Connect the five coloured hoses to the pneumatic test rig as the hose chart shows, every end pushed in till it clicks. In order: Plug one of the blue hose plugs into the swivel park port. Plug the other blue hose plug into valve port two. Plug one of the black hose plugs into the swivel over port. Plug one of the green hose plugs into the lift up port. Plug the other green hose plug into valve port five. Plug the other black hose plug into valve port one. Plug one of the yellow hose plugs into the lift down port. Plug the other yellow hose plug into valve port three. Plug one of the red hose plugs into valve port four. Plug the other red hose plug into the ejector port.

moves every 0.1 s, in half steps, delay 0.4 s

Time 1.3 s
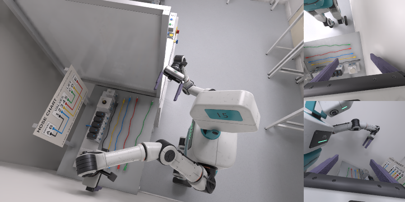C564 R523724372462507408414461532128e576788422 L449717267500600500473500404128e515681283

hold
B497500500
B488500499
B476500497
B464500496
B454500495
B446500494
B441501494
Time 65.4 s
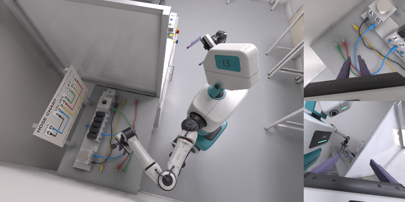C564 R574723446423507437439461569128e645788465 L456791300476596482429496570029e521724255

L503520474498482502500
L499516486500492502500
L502510494500496500500
hold
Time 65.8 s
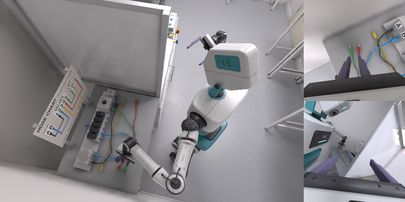C564 R574723446423507437439461569128e645788465 L460796284480595474414495550029e529721252

hold
hold
L496504494
L492508488
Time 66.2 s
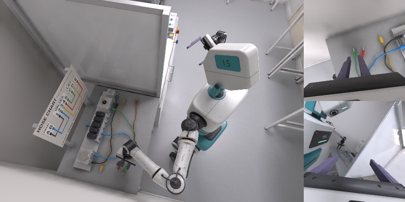C564 R574723446423507437439461569128e645788465 L461800280481594472409495542029e530721252

L487518482
L487528482
L492534488
L496534494
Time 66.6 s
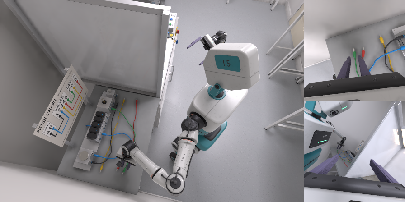C564 R574723446423507437440461569128e645788465 L460800279482594472409495542029e530721252

L498528498
L498518500
L500508500
hold
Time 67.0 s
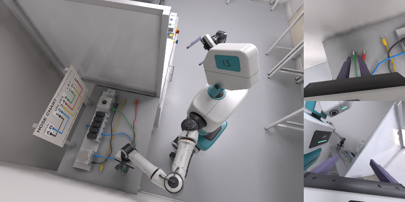C564 R574723446423507437439461569128e645788465 L458807276482594472409495542029e528721252

hold
L500500500500500502472
hold
hold
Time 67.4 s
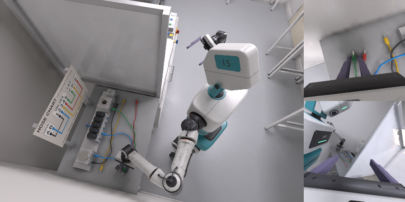C564 R574723446423507437439461569128e645788465 L457810276482594472409495542029e527721253

hold
hold
hold
hold
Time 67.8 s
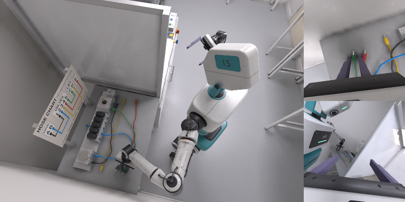C564 R574723446423507437439461569128e645788465 L458810276481594472409494542021e527721253

hold
L500486502500502498500
L500472504500506498500
L501462514498516498500e510502496
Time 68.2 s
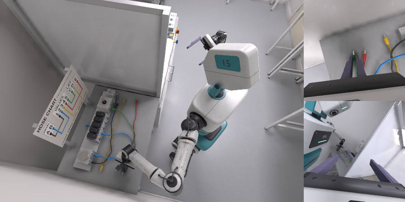C564 R574723446423507437439461569128e645788465 L458810276481594472409494542012e527721253

L497452526498526500500e514504493
L493446540500532500500
L492446554500534498500
L489448568498536498500
